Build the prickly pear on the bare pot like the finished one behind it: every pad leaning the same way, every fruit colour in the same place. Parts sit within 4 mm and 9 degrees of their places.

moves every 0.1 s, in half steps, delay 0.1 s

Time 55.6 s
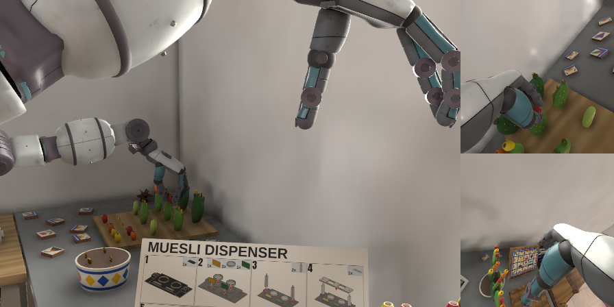C512 R539519387510599497596490472119t521486652i530630654m506630655e421523344 L449630671498600505400498493015t521460653i534426655m509422654e324582621

L500472500t500509500i500489500m500491500
L499460498500498500500m500495500
L490458489500492500500m500499500
L480466481500486500500
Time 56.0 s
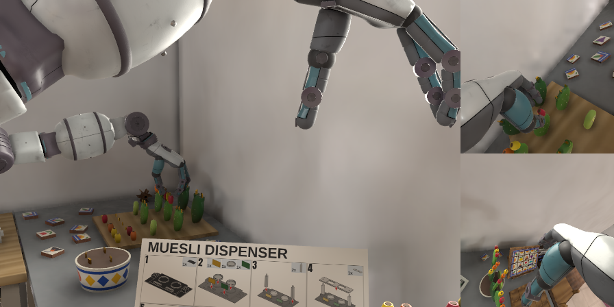C512 R539519387510599497595490472119t521486652i530630654m506630655e421523344 L449623670498600505400498491033t521468653i534415655m509414654e322581622

L469478468498478500500
L460490455498470500500
L449514440498460500500
L441532432498450500500e431556454
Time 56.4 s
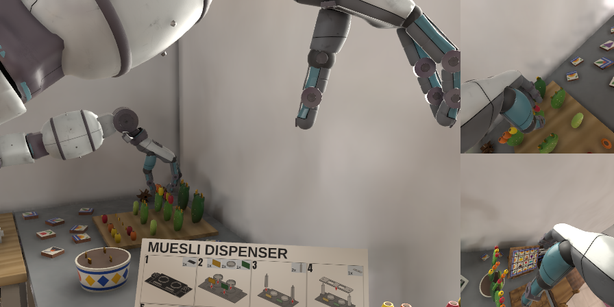C512 R539519387510599497596490472119t521486652i530630654m506630655e421523344 L440621660497600503405499469033t521468653i534415655m509415654e310586620

L432548423499442498500e434568434
L429558421499438498500e439574421
L429562421500438500500e450574411
L431562423500440500500
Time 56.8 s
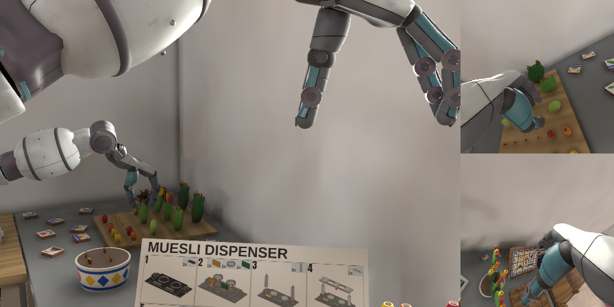C512 R539519387510599497596490472119t521486652i530630654m506630655e421523344 L425632644499600501428500431033t521468653i534415655m509415654e296601603

L441552432500446500500
L448546444500454500500
L465538460500468502500
L480528474501480502500
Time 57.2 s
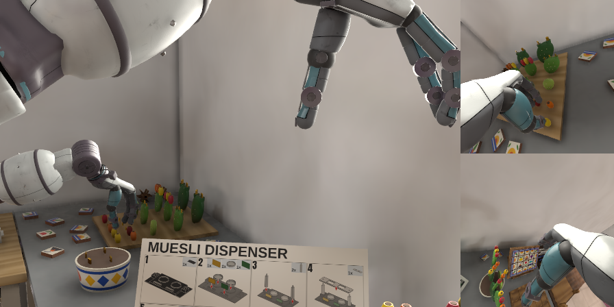C512 R539519387510599497596490472119t521486652i530630654m506630655e421523344 L413641632501600500455501411033t521468653i534415655m509415654e291611587

L491518487501490502500
L496510493500496502500
hold
hold
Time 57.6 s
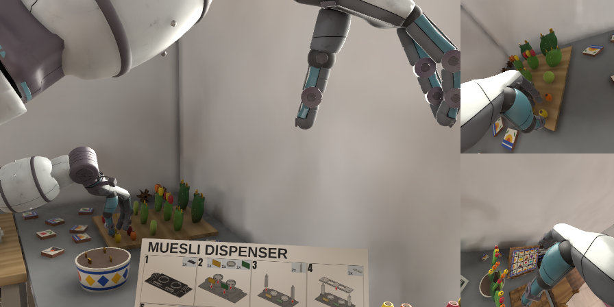C512 R539519387510599497595490472119t521486652i530630654m506630655e421523344 L412643630500600501459501409033t521468653i534415655m509415654e291613584

hold
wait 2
L502510499500498500500t500495500i500505500m500503501
L503520497t500494500i500506500m500504501
L503524497t500494500i500506500m500505500
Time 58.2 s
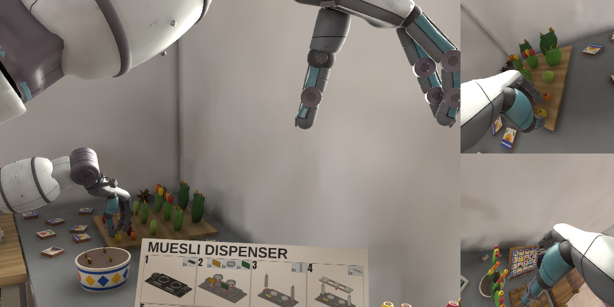C512 R539519387510599497595490472119t521486652i530630654m506630655e421523344 L412645630500600500460500408027t521465653i534419655m509417655e291614583

L500522500t500495500i500507500m500506500
L500518502t500496500i500507500m500506500
L500512500t500496500i500507500m500506500
L500506500t500495500i500507500m500506500
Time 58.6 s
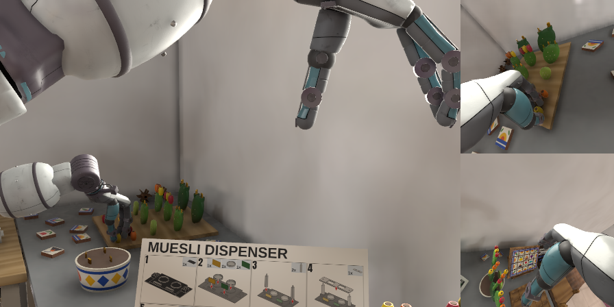C512 R539519387510599497596490472119t521486652i530630654m506630655e421523344 L413649630500600501460500408014t521460653i534427655m509424655e291614582

Lt500495500i500507500m500506500
Lt500500499i499502499m500506499
Lt500496499i499503499m500502499
L500502500t501492497i499504498m500502498
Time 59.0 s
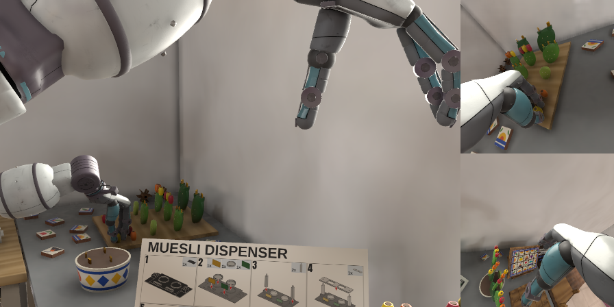C512 R539519387510599497596490472119t521486652i530630654m506630655e421523344 L413649630500600501460500408010t521460654i534430655m509429655e291614581

Lt500492498i499503499m500501499
L500498500t500494499m500501499
L500486500t500495499i499503499
L501470502m500502499
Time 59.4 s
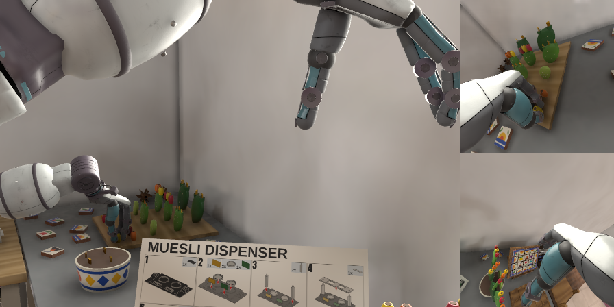C512 R539519387510599497596490472119t521486652i530630654m506630655e421523344 L413648630500600501460500408009t521458653i534430655m509427655e291614582

L512456509500502500500e517488525
L526446519500506502500
L550440533500514502500
L571440545500520502500t501494498
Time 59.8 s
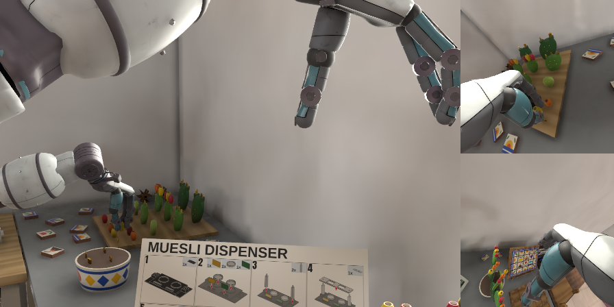C512 R538519387510599497595490472119t521486652i530630654m506630655e421523344 L418637633499600501455500411009t521458653i534430655m509427655e297611588

L589442557500526502500m500503499
L600448562500532500500i499504499
L602458562502534500500
L599466560502534500500t500493499
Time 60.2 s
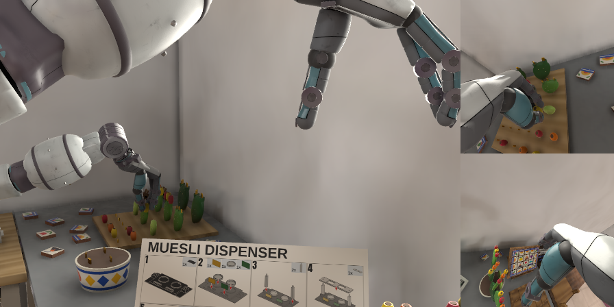C512 R539519387510599497595490472119t521486652i530630654m506630655e421523344 L439627646497600502437499422009t521458653i534430655m509427655e316602601

L588476553502530499500
L572486543500522498500
L549498529500514498500
L529504517500508498500
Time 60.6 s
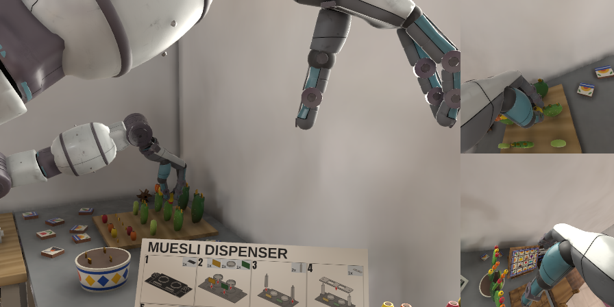C512 R539519387510599497596490472119t521486652i530630654m506630655e421523344 L455623656497600503425499434009t521458654i534430655m509427655e329594607

L513508507500504498500
L508504502
L502502500500502498500
hold
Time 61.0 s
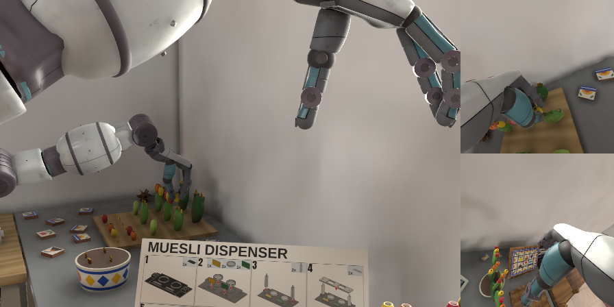C512 R539519387510599497595490472119t521486652i530630654m506630655e421523344 L457624657497600503423500436009t521458654i534430655m509427655e331594607

L500500500
hold
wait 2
L500506500
L500512498502500499500e491500502
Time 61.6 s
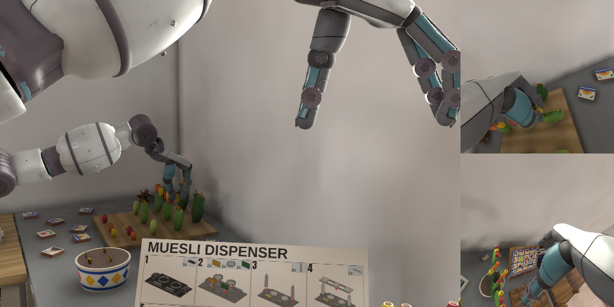C512 R539519387510599497595490472119t521486652i530630654m506630655e421523344 L457624657498600503423500436009t521458654i534430655m509427655e331594607

L500514498e491502502
L500510500
L500512500
L500510500
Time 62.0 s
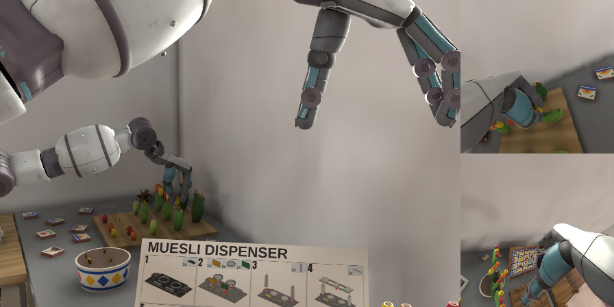C512 R539519387510599497596490472119t521486652i530630654m506630655e421523344 L457627656498600504423501436009t521458654i534430655m509427655e330594607

L500510500
L500510500
hold
hold
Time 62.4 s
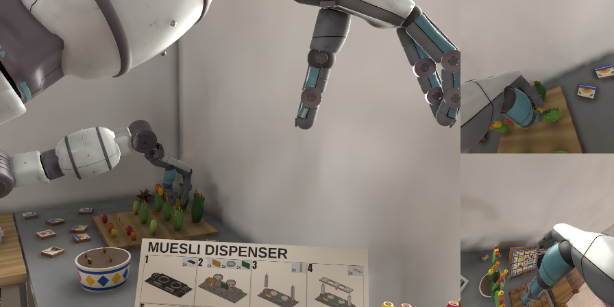C512 R539519387510599497595490472119t521486652i530630654m506630655e421523344 L457629656498600504423501436009t521458654i534430655m509427655e329595607

hold
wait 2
L498508501t501497499i500502499m500502499
L498514501t500501500i500501500m500501500
L500512500i500499500m500499500
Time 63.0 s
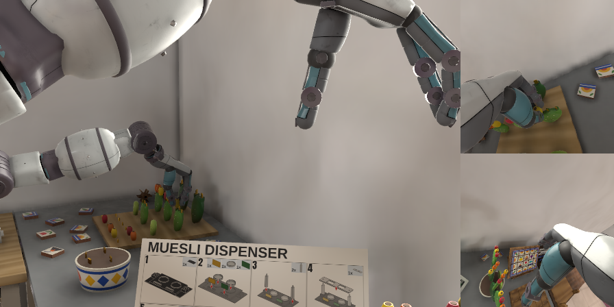C512 R539519387510599497596490472119t521486652i530630654m506630655e421523344 L457630657498600504423501436010t521459654i534430655m509427655e329595606

hold
Lt500501500i500498500m500498500
L500496500i500498500m500498500
L500490500t500505500i500494500m500494500
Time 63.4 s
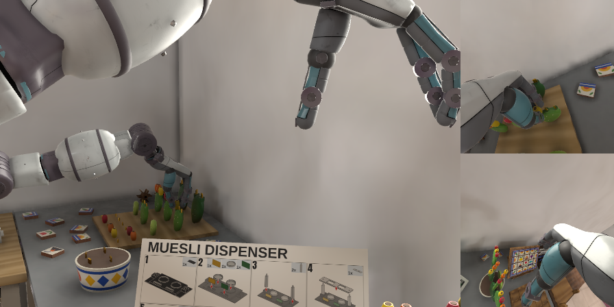C512 R539519387510599497596490472119t521486652i530630654m506630655e421523344 L457631657498600504423501436013t521460654i534428655m509425655e329595606

L500484500t500507499i499490499m500492499
L498474500t500509499i500488499m500491499
L494462499t500506500m500494500
L483456496498494500500
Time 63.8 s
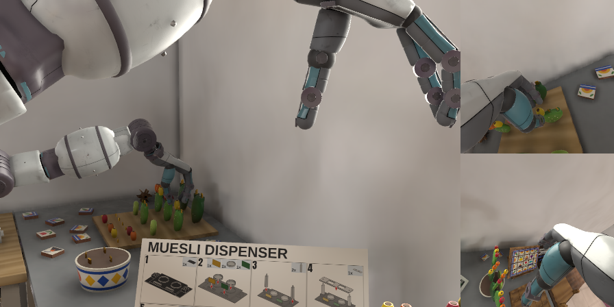C512 R539519387510599497596490472119t521486652i530630654m506630655e421523344 L456625656498600504423501436032t521468653i534417654m509416654e329594608

L465462493498488500500
L441474487498482500500
L424486483498474500500t501499500
L411508476498468500500
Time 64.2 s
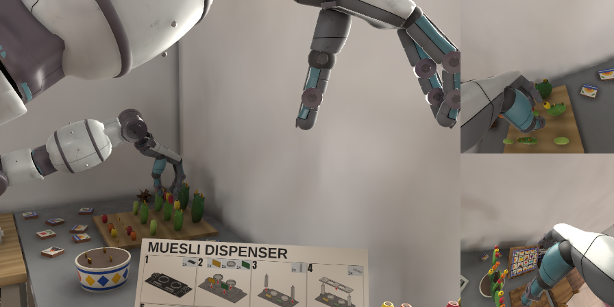C512 R539519387510599497596490472119t521486652i530630654m506630655e421523344 L445619654499600503432501427034t521469654i534415654m509415655e321597607

L408532471498464500500
L409556469498464500500
L414570472498468500500
L435578480498476501500
